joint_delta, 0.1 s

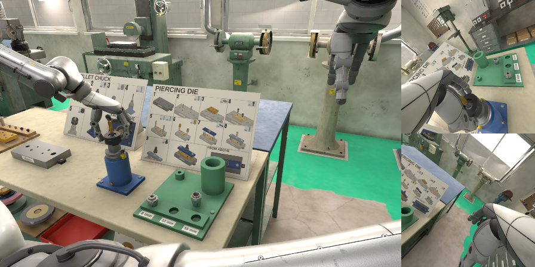R joints 80 92 -35 86 -88 96 -164, 545 -441 1250, 0 0 -100, 100 0 0, 104, tips 9 -10 133, 25 112 135, 7 113 135, -11 113 131. L joints 138 67 -135 128 109 -18 16, 566 154 1029, -1 0 -100, -62 78 0, 56, tips 13 -15 134, 26 -87 136, 6 -87 136, -11 -44 71. Torso joints 624. Base. Camera -2 -413 1400, 81 38 -44, 41 -91 -3

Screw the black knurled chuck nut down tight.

R501499500501499500501500t500500500 L554471389536223553835501t500501500i500499500r500500500 B500500500
